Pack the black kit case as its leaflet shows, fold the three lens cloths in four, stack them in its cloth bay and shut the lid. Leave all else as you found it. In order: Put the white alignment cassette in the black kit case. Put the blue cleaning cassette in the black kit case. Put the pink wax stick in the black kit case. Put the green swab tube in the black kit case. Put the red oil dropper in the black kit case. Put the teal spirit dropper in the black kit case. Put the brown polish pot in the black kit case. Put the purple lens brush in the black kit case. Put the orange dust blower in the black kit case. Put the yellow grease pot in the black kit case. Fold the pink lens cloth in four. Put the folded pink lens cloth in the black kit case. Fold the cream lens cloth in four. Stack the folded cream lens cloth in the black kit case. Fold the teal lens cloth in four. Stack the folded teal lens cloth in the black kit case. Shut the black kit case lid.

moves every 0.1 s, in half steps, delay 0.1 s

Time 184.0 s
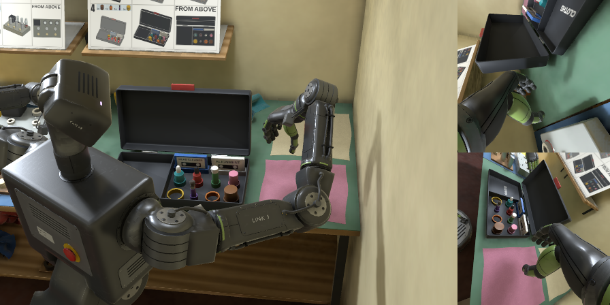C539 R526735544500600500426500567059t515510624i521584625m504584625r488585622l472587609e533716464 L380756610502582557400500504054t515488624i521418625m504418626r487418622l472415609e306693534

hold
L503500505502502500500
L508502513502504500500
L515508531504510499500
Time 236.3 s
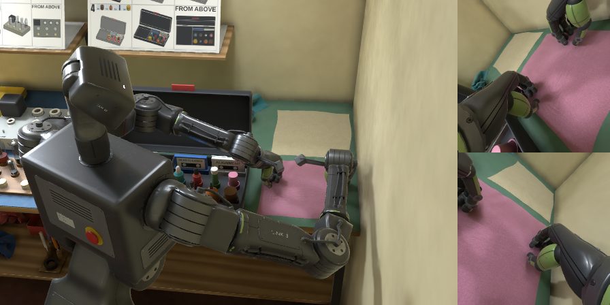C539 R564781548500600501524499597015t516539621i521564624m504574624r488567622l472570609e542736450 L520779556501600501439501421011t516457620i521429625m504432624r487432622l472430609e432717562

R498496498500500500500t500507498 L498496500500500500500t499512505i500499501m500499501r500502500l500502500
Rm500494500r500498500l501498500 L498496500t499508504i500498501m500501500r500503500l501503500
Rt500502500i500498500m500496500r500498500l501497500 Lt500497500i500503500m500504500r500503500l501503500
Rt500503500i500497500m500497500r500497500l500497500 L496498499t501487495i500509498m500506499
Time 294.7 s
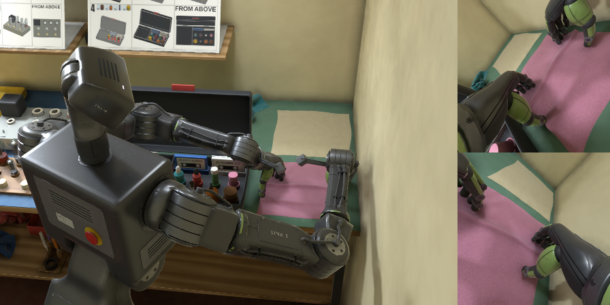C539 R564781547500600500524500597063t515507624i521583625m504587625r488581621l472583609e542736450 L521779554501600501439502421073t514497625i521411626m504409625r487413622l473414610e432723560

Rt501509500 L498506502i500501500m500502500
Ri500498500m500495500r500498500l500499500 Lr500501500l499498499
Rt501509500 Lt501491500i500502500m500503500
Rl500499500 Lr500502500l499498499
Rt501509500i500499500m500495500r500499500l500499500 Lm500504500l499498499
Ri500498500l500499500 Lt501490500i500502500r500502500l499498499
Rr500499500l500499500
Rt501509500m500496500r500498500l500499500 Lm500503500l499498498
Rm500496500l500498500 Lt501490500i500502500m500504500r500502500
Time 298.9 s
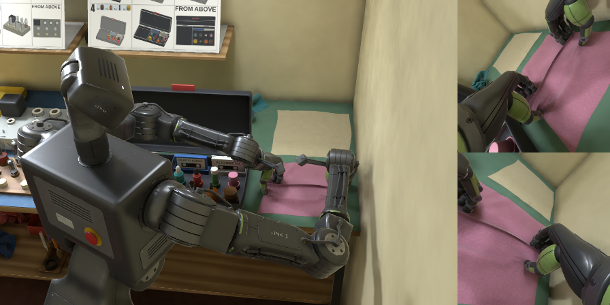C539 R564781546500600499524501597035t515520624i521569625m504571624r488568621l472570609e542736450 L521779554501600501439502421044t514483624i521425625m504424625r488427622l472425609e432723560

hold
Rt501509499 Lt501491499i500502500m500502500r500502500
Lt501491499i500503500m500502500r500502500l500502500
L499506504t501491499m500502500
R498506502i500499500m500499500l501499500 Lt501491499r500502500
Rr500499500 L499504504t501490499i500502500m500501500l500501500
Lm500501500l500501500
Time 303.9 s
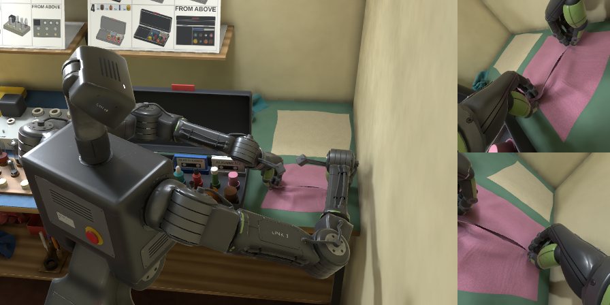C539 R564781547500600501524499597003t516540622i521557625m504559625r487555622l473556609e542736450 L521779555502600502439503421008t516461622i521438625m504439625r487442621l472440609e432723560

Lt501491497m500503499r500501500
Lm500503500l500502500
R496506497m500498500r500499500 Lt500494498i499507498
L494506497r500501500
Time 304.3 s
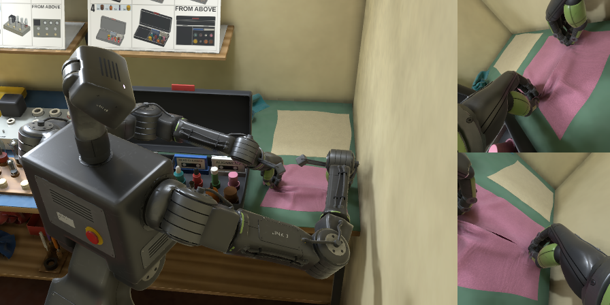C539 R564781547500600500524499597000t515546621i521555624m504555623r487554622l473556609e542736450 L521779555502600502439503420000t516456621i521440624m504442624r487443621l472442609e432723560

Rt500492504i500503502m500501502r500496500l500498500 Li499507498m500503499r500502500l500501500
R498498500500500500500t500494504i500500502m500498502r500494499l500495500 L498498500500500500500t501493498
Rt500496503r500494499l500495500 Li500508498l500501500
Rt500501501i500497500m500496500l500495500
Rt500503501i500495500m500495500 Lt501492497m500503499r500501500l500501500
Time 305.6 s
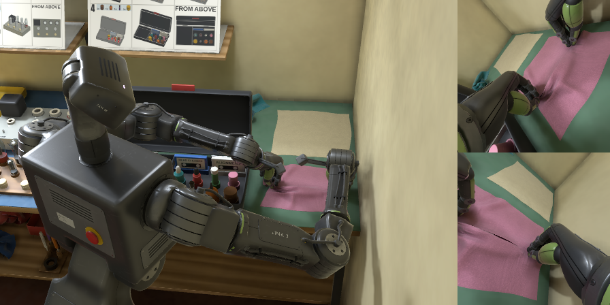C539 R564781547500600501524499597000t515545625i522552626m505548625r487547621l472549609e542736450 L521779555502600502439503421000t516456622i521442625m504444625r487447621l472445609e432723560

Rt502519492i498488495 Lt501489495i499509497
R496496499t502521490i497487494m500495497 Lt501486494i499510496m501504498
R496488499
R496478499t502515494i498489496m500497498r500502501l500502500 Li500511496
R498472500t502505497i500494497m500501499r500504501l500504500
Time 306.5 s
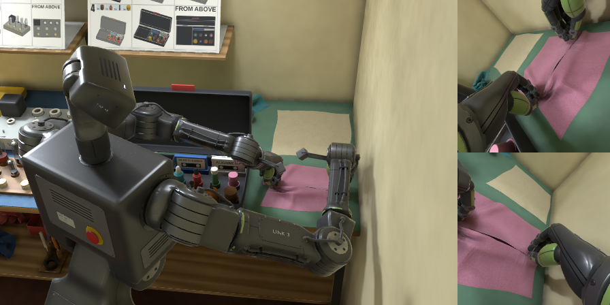C539 R564775547500600500524500597000t515541624i521555625m504553625r487553621l472557609e543734450 L521779555502600502439503421000t517456622i521442625m504444625r487448621l472446609e432723560

R496480499t500489500i500509499m500510500r501508499l500507500 L498482500
R496486499t500498500i500501499m500502499r500505500l500502500 L496480499
R498492500t500491500i500509500m500509500r500510500l501509500 L496482499
Rt500497500i500503500m500503500r500505501l500504500 L498484500
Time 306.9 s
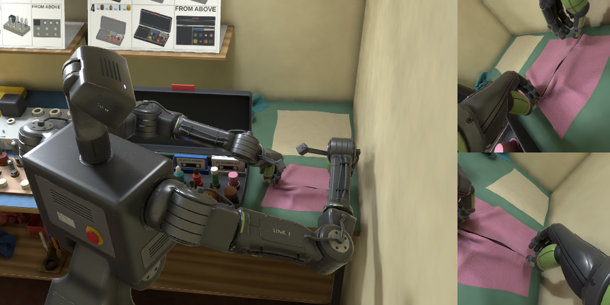C539 R564771547500600501524499597017t515531624i521563625m504563625r488561621l472564609e544732450 L521776555502600502439503421000t517456622i521443625m504444625r487448621l472446609e432721560

Rt500491500i500508500m500508500r500509500l500509500 L498486500
Rt500498500i500502500m500502500r500503500l500503500 L498486500
Rt500493500i500507500m500507500r500507500l500507500
hold
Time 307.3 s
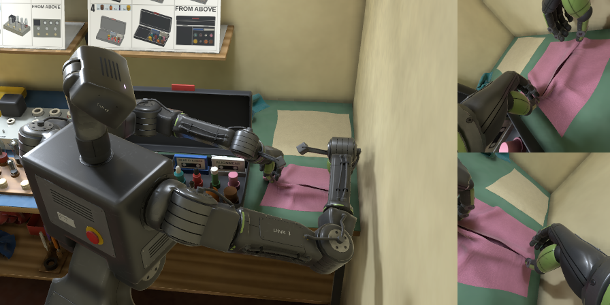C539 R565771547500600500524500597030t515524624i521569625m504569625r488570622l472572609e544732450 L521773555502600502439503421000t517456622i521443625m504444625r487448621l472446609e432720561

hold
hold
hold
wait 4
R496500497t501498500i500502500m500502500r500502500l500502500
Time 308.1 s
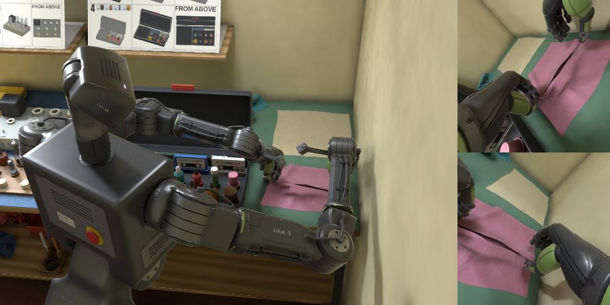C539 R564771547500600500524499597039t514520624i521574625m504574625r488574622l472576609e544732450 L521773555502600502439503421000t517456622i521443625m504444625r487448621l472446609e432720561

R497504495500498500500t501495500i500505500m500505500r500505500l500506500
R497512493498496500500t500494500i500506500m500506500r500506500l500506500
R497518493t500495500
R497522495498496500500t500494500i500506500m500506500r500506500l501505500
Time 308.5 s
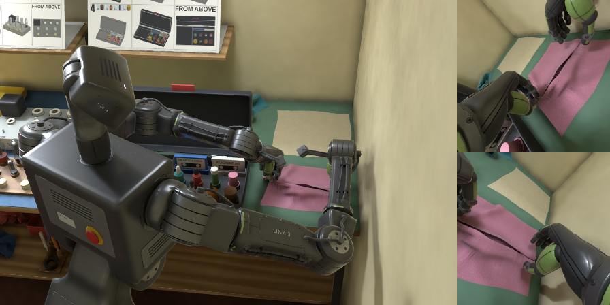C539 R564773546500600500522500597049t515515624i521579625m504579625r488579622l472582610e543733449 L521773555502600502439503421000t517456622i521443625m504444625r487448621l472446609e432720561

R497522495t500495500
R497520495500498500500l500503500
R496516497
R498510500
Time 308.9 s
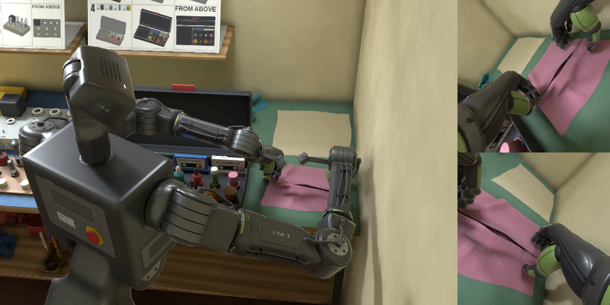C539 R564779545500600499520501598059t515510624i521584625m504584625r488584622l472586610e543734449 L521773555502600502439503421000t517456622i521443625m504444625r487448621l472446609e432720561

R498504500
hold
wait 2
R496498499
R498500500
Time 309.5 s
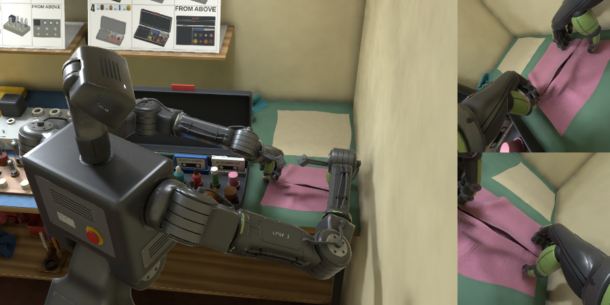C539 R564780545500600499520501598059t515510624i521584625m504584625r488584622l472586610e542735449 L521773555502600502439503421000t517456622i521443625m504444625r487448621l472446609e432720561

R498504500
R496504499
R496504499
R496504499
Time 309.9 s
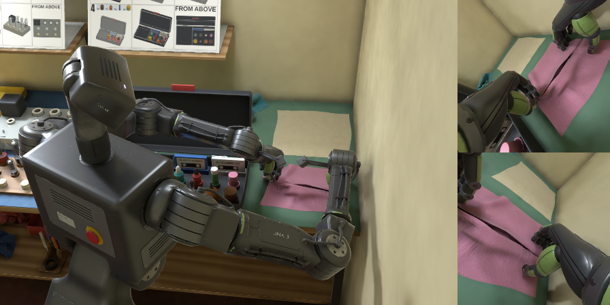C539 R564781545500600499521500598060t515509624i521584625m503584625r488584622l472586610e542735449 L521773555502600502439503421000t517456622i521443625m504444625r487448621l472446609e432720561

hold
R496506497m501501500
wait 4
R496504499m501501501
R496504499496500501500
hold
R496506499i499500500
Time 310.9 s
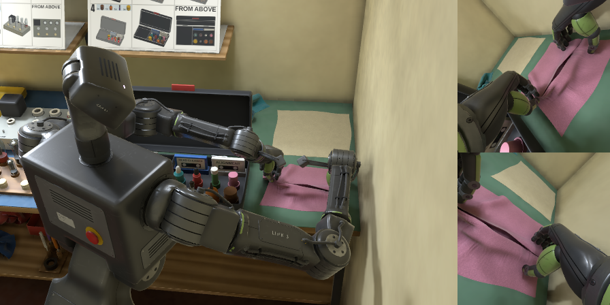C539 R564781545500600499521501598060t515509624i521584625m504584625r488584622l472586610e542735449 L521773555502600502439503421000t517456622i521443625m504444625r487448621l472446609e432720561

Rt500505500i499495500m500495500r500495500l500496500
hold
Rt500505500i500495500r500495500
Rt500504500i500495500m500495500r500495500l500497499
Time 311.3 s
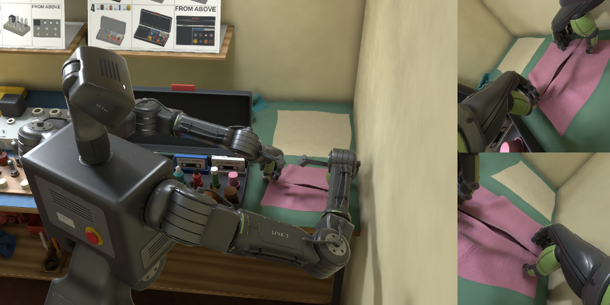C539 R564781546500600499521501598055t515512624i521582625m504582625r488581622l472583610e542735450 L521773555502600502439503421000t517456622i521443625m504444625r487448621l472446609e432720561

Rt500504500r500495500l500497500
Rt500504500i500495500m500500501r500495500l500496500
Rt500504500i500495500m500501500r500495500l500495500
Rt500504500i500495500r500495500
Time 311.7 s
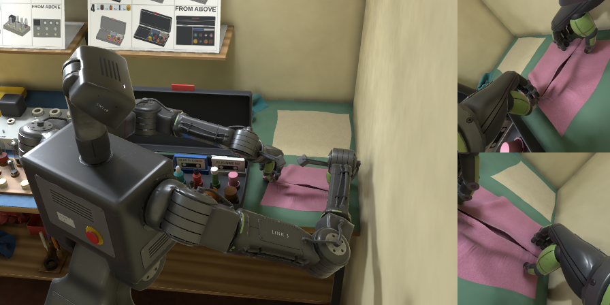C539 R564781546500600499521501598050t515515624i521580625m504580625r488575622l472579609e542735450 L521773555502600502439503421000t517456622i521443625m504444625r487448621l472446609e432720561

Rt500504500i500495500r500495500l500496500
R497506495t500505500r500495500l500495500
Ri500498500r500495500l500495500
Rt500505500i500499500r500495500l500495500
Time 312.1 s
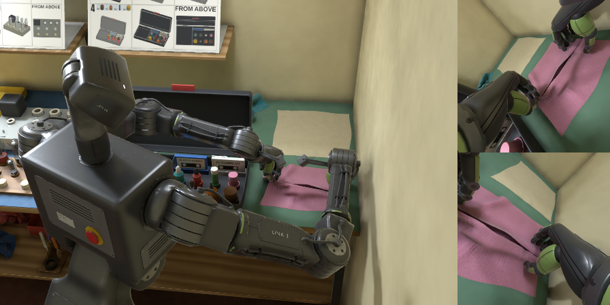C539 R564781546500600499521501598047t515518625i521579626m504581625r488569622l472574609e542735450 L521773555502600502439503421000t517456622i521443625m504444625r487448621l472446609e432720561

Rt500505500r500495500l500495500
Rt500506500i500499500r500495500l500495500
Rt500506500i500499500r500494500l501494500
Rt500507499r500494500l501494500
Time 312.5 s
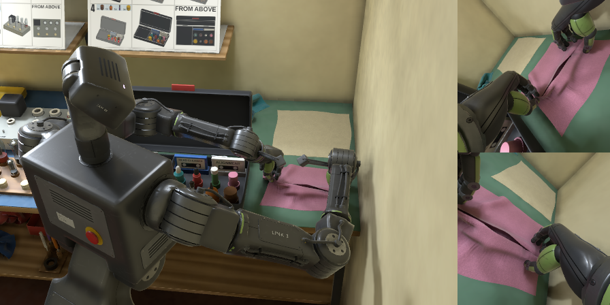C539 R564781546500600498521502598046t515520625i521580626m504581625r488563622l472567609e542735450 L521773555502600502439503421000t517456622i521443625m504444625r487448621l472446609e432720561

R496504497t500505499r500510500l500511500
Rt501509498i500495499m500498500r500516500
Rt501507498
R497506495m500498500
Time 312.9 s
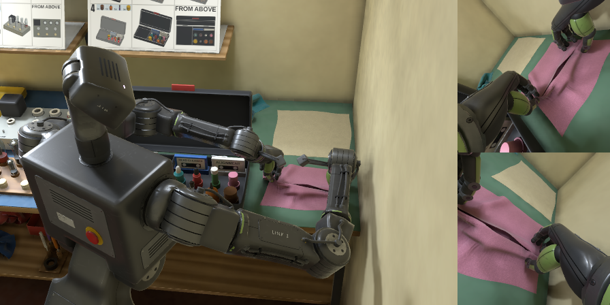C539 R564781546500600498521502598040t515526624i520580625m504581625r488568622l472573610e542735450 L521773555502600502439503421000t517456622i521443625m504444625r487448621l472446609e432720561

R497504495i500496500r500501500
Rm500498500
hold
R497506495
hold
R497506495
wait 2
Rt500501500
hold
Rl500499500
Rm501498500
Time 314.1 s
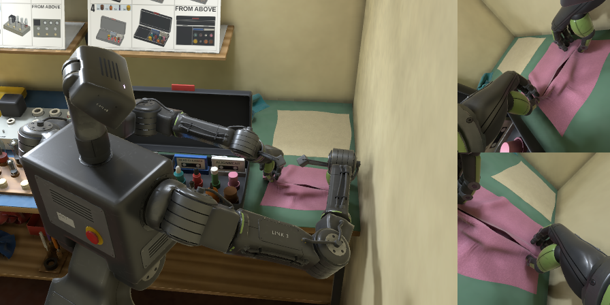C539 R564781546500600499521501598031t516532623i521576625m504580625r488574622l472576609e542735449 L521773555502600502439503421000t517456622i521443625m504444625r487448621l472446609e432720561

Rr500499500
hold
Rm500498500
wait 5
R497508495
hold
R497506495m500498500
hold
hold
hold
R497506495498500500500
R497506493500500500500
R497506493502500500500t499501500
hold
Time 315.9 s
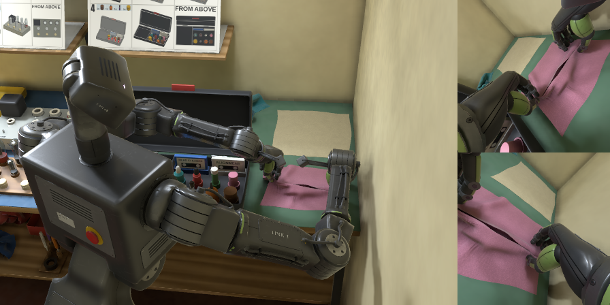C539 R564781546500600500521500598031t516532623i521576625m504579625r488573622l472575609e542736449 L521773555502600502439503421000t517456622i521443625m504444625r487448621l472446609e432720561

hold
Ri500498500m500498500
hold
Ri500497500
Rl500499500
Rr500499500
R497508495m500498500
Rt500501500
R497506495
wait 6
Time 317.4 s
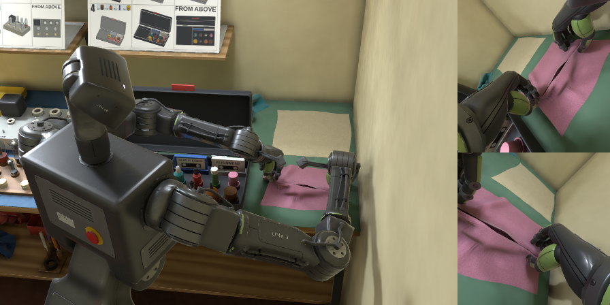C539 R564781546500600501521499598029t516532623i520576625m504578625r488572622l472575609e542736448 L521773555502600502439503421000t517456622i521443625m504444625r487448621l472446609e432720561

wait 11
R497504495498500500500t500503500i500496500m500498500
R497504495500500500500t500504499
Ri500495499m500497500r500499500l501499500
Rt500504499i500495499l501498500
R498502498i500495499m500498500
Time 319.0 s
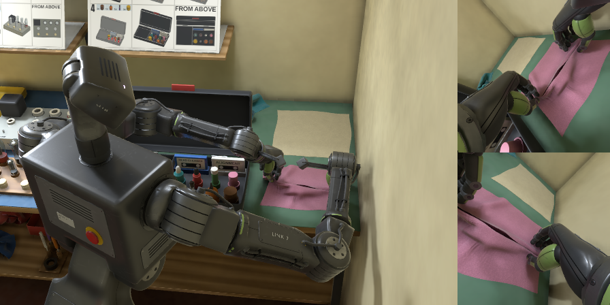C539 R564781546500600502521498598025t516535622i520574625m504576625r488572622l472574609e542736448 L521773555502600502439503421000t517456622i521443625m504444625r487448621l472446609e432720561

Rt500502500r500499500
Rm500498500
Rt500501500i500499500m500497500r500499500l500499500
Rt500501500i500498500r500499500
Rr500499500l500499500
Rt500501500r500499500l500499500
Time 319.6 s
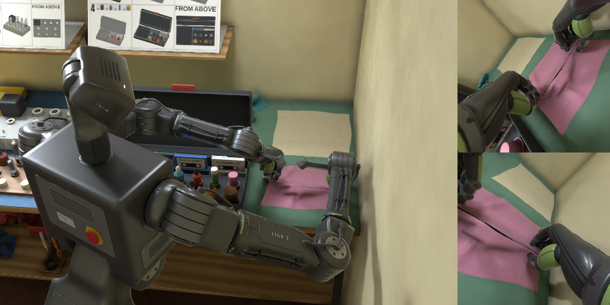C539 R564781546500600502520498598020t516538622i520570625m504576625r488570622l473572609e542736448 L521773555502600502439503421000t517456622i521443625m504444625r487448621l472446609e432720561

R497500495t500502500m500496500r500499500
Ri500499500r500499500l500499500
Rr500499500l500499500
R498502498t500501500i500498500m500497500r500498500l500498500
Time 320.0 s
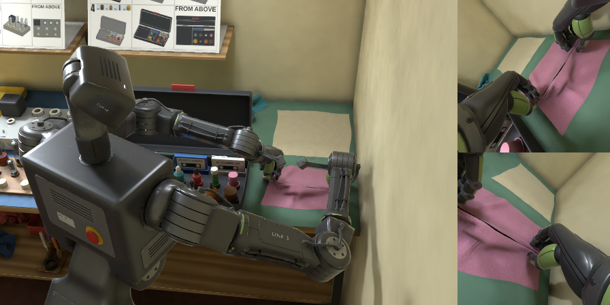C539 R564781545500600502520498598017t516540622i520568625m504574625r488569622l473571609e542736447 L521773555502600502439503421000t517456622i521443625m504444625r487448621l472446609e432720561

Rt500502500m500496500
Rl500498500
Ri500498500r500499500
Rt500502499m500496499r500498500l500498500
hold
R496500497i500498499m500496499
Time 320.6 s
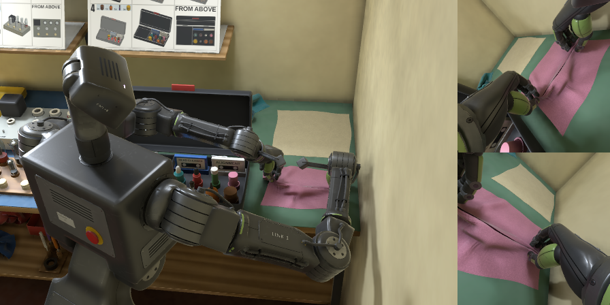C539 R564781546500600502520498598013t516541622i520566625m504573625r488567622l473569609e542736448 L521773555502600502439503421000t517456622i521443625m504444625r487448621l472446609e432720561

hold
R498500498
Ri500499500
R498500498500500498500
hold
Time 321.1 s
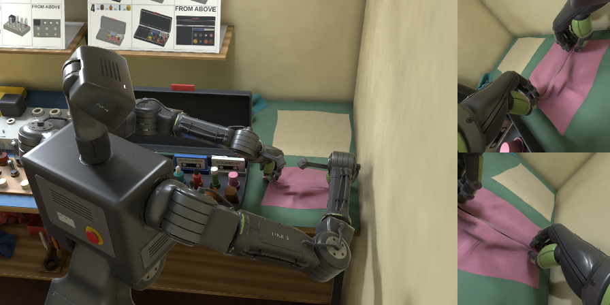C539 R564781545500600501520499598010t516543621i520565624m504569624r488566622l473568609e542736448 L521773555502600502439503421000t517456622i521443625m504444625r487448621l472446609e432720561

hold
hold
Rt500506498i500496499m500498500
Rt501511496i500494499m500497500
Ri500493499
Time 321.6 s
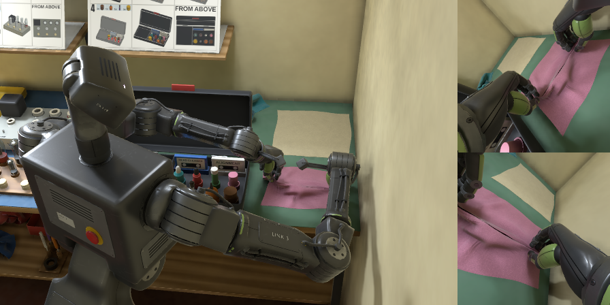C539 R564781545501600502520498598009t516543621i521565624m504569624r488566622l473568609e542736447 L521773555502600502439503421000t517456622i521443625m504444625r487448621l472446609e432720561

Rt501508497i500495499m500496499r500499500l500499500
Ri500494498m500496499r500498500l500498500
R496498497t501507497
Rm500498500r500498500l500498500
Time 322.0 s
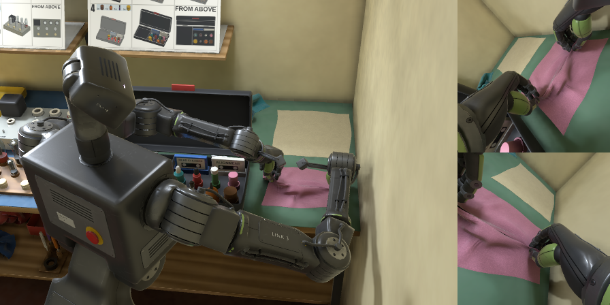C539 R564781545501600502520498598000t517549620i521562624m504566624r488565622l472567609e542736447 L521773555502600502439503421000t517456622i521443625m504444625r487448621l472446609e432720561

R498500500
hold
Ri500493498
hold
R498498500m500498499
Rt500507497
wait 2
R496496499
R496494499 L498496500
R498488500 L498494500
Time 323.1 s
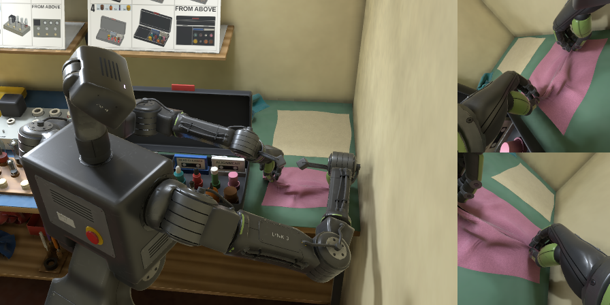C539 R564781545501600502520498598000t517549620i521563624m504564624r488563622l472565609e542736447 L521773555502600502439503421000t517456622i521443625m504444625r487448621l472446609e432720561

R498482500l500499500 L498492500
R496476501 L496490499
R496474501 L496490499
R498474502 L498488502
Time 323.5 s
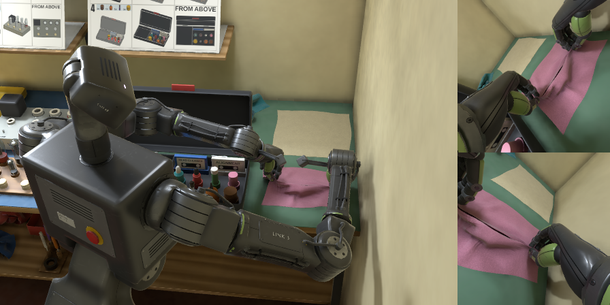C539 R564778545501600502520498598000t517549620i521563624m504564624r488563622l472564609e542735447 L521772555502600502439503421000t517456622i521443625m504444625r487448621l472446609e432720561

R498472502 L498484502
R498470502 L498480500
R498468502 L498476500
R497468504 L498474502
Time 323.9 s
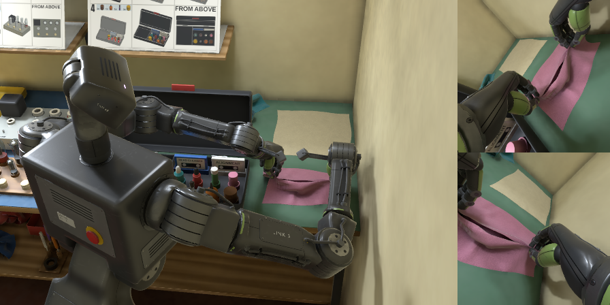C539 R564773546501600502520498598000t517549620i521563624m504564624r488563622l472564609e543733448 L521769555502600502439503421000t517456622i521443625m504444625r487448621l472446609e432719561

R497466504 L497472504
R497466504 L497470504
R499464506 L499468504e504478503
R499462506 L499466504
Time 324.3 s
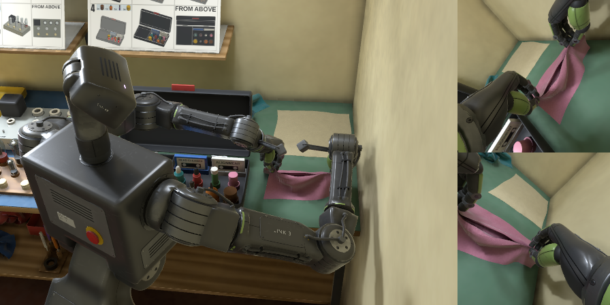C539 R564766547501600502521498598000t517549620i521563624m504564624r488563622l472564609e544731449 L521763556502600502439503420000t517456622i521443625m504444625r487448621l472446609e432716562

R497462506 L499464506
R497460508 L497462506
R498458510500502502500 L497460508500498500500e503466505
R499458508 L499460508e503456505
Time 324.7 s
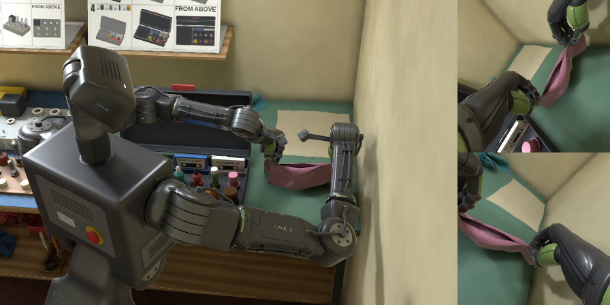C539 R564759548501600502521498598000t517549620i521563624m504564624r488563622l472564609e545728452 L522756557502600502439503420000t517456622i521443625m504444625r487448621l472446609e433711563

R497460508 L499460508e504464503
R499462506 L499464506e502478500
R499468506 L497470506498500502500e504482499
R497478504 L497478504e502490498
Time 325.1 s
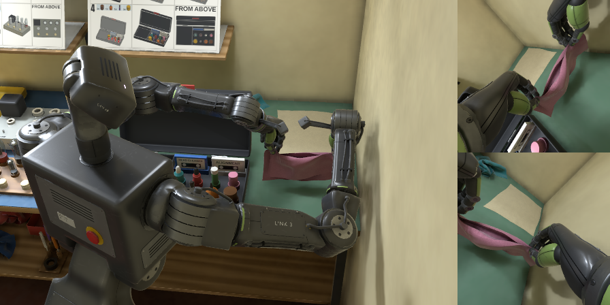C539 R565751550500600501521499598000t517549620i521563624m504564624r488563622l472564609e546725455 L522748559502600502440503420000t517456622i521443625m504444625r487448621l472446609e433704564

R495486503 L497484504500500500500
R496492501
hold
hold
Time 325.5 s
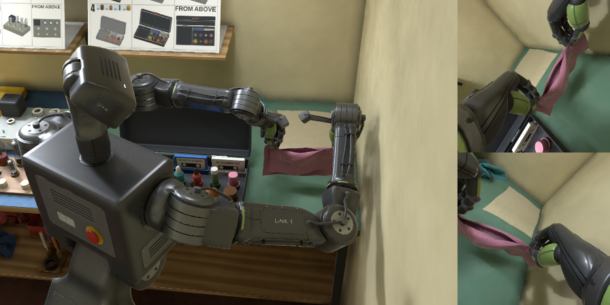C539 R565748551500600501522499598000t517549620i521563624m504564624r488563622l472564609e546724457 L522745560501600501440502420000t517456622i521443625m504444625r487448621l472446609e433702564

hold
hold
R497496493 L497498493
R496496487 L496496487
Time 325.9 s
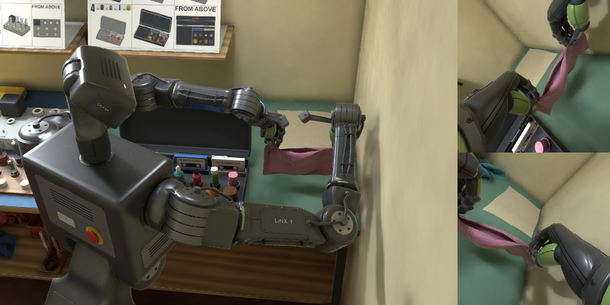C539 R565748551500600501522499598000t517549620i521563624m504564624r488563622l472564609e546724457 L522745560501600501440502420000t517456622i521443625m504444625r487448621l472446609e433702564

R494494477500502498500 L492494476
R491494466 L489494466
R491494456 L488494458500502500500
R489494452 L489494454
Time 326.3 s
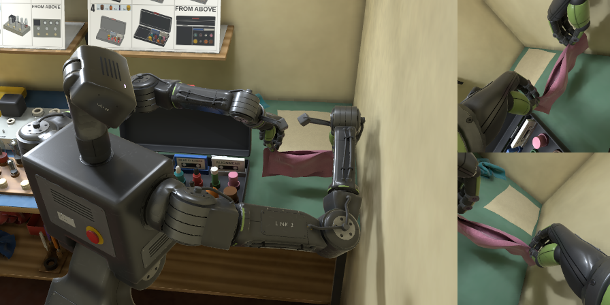C539 R564747547501600502522498597000t517549620i521563624m504564624r488563622l472564609e547724452 L521745555501600501440502420000t517456622i521443625m504444625r487448621l472446609e434702564

R489492452 L487492453e511480492
R489494452e504492450 L487494453e509470491
R489496454 L487496455500502500500e512480490
R490496458 L488498458
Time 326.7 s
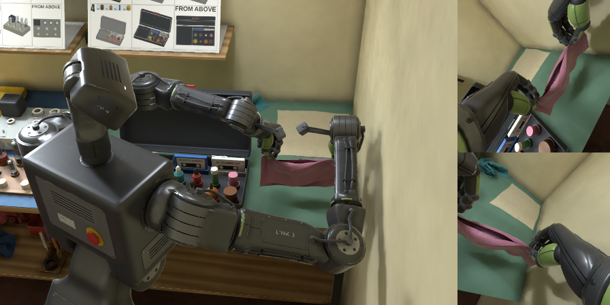C539 R562747536501600502522498597000t517549620i521563624m504564624r488563622l472564609e548723441 L519744545501600501440502420000t517456622i521443625m504444625r487448621l472446609e435699562

R490502462 L490502462
R490502464 L489504466
R491504468 L491506470
R492506474 L492508476
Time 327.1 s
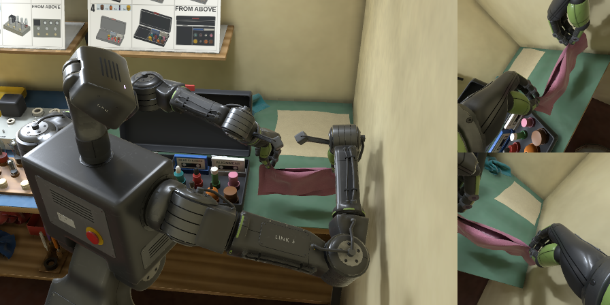C539 R561747528501600502522498597000t517549620i521563624m504564624r488563622l472564609e547721432 L517745537501600501439502421000t517456622i521443625m504444625r487448621l472446609e437699560

R494512485 L494512487
R495516495498500500500 L496518497498500502500
R497520504 L499522506
R498522512498500502500 L498522514498500502500
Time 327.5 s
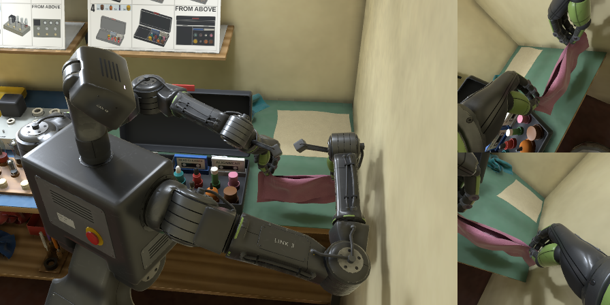C539 R560750524501600501522499597000t517549620i521563624m504564624r488563622l472564609e547720427 L516748534501600501439501421000t517456622i521443625m504444625r487448621l472446609e438701559

R499522518496500501500 L499520518498500502500
R501520520496500499500 L501520520496500501500
R501520522496500499500 L500522524496500501500
R502522525494500501500 L500522526495500503500
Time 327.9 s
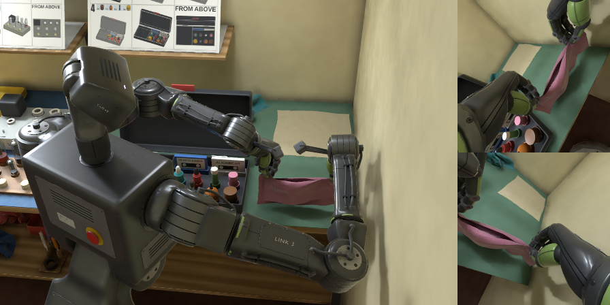C539 R560755527500600499522501597000t517549620i521563624m504564624r488563622l472564609e547723431 L517753537499600499439498421000t517456622i521443625m504444625r487448621l472446609e437704560

R502522527494500501500 L502522525495500503500
R502520529494500501500 L502522527495500503500
R500522526494500501500 L500522526495500503500
R500520526496502501500 L500520526495500503500
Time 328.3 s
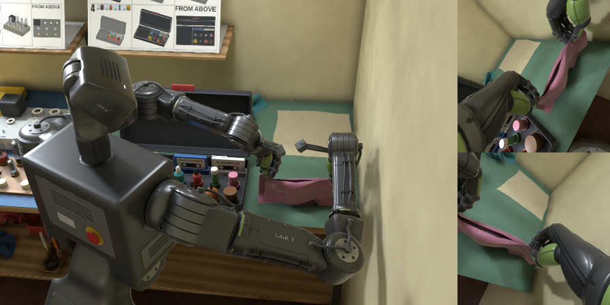C539 R561760533499600494522506597000t517549620i521563624m504564624r488563622l472564609e546727439 L518758543496600495439494421000t517456622i521443625m504444625r487448621l472446609e435707561

R502520527494502499500 L502520527495500503500
R502520527494500499500 L502520527495500503500
R502520529494500501500 L502522527493500503500
R502522529491500503500 L502522527493500503500
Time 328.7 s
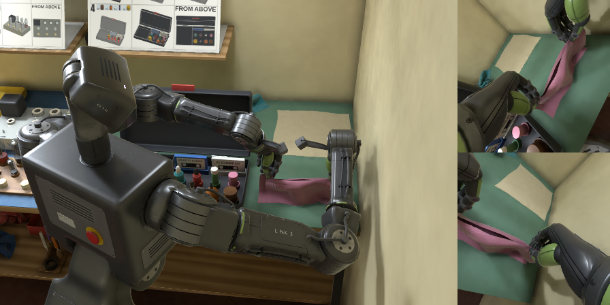C539 R562765539498599490523511597000t517549620i521563624m504564624r488563622l472564609e545729447 L518763549493599492439489421000t517456622i521443625m504444625r487448621l472446609e434710562

R502520529491500503500 L502520527493500505500
R500520528492500501500 L502518527493500505500
R500518528492500501500 L502520527493500505500
R502520527490500500500 L502520527493500505500
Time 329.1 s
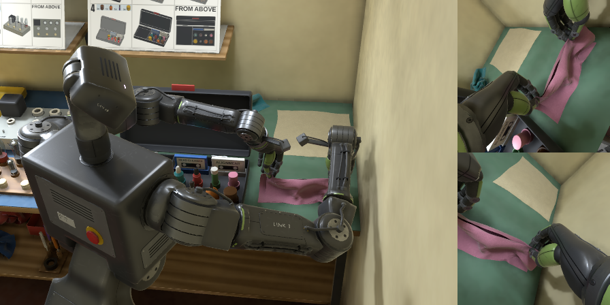C539 R563770545496598483522517596000t517549620i521563624m504564624r488563622l472564609e544730457 L519768555490598486440483422000t517456622i521443625m504444625r487448621l472446609e434712562

R502518527492500501500 L502518527493500505500
R500516524494500501500 L500516524495500503500
R501512522496500501500 L501512522495500503500
R501510520496500499500 L499510520e509496493
